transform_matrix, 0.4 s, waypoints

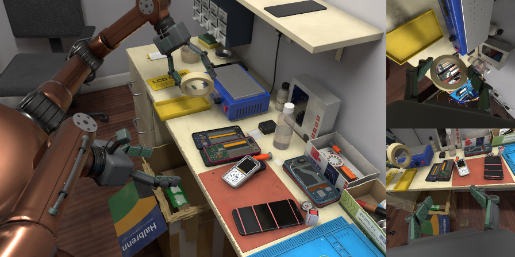R 485 261 105, 41 71 -58, 86 -50 0, 110. L 440 607 141, 59 -9 -80, 80 10 59, 101. Camera 792 -261 722, -30 71 -64, 92 39 0
right matrix: 0.292 0.865 0.409 0.485 0.497 -0.502 0.707 0.261 0.817 -0.004 -0.577 0.105; gripper: 0.110
left matrix: -0.027 0.804 0.594 0.440 0.991 0.101 -0.091 0.607 -0.133 0.586 -0.799 0.141; gripper: 0.101

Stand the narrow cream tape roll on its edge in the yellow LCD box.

right matrix: 0.292 0.864 0.409 0.485 0.497 -0.503 0.707 0.260 0.817 -0.003 -0.577 0.105
left matrix: -0.348 0.752 0.559 0.376 0.814 0.539 -0.218 0.640 -0.465 0.379 -0.800 0.118; gripper: 0.092
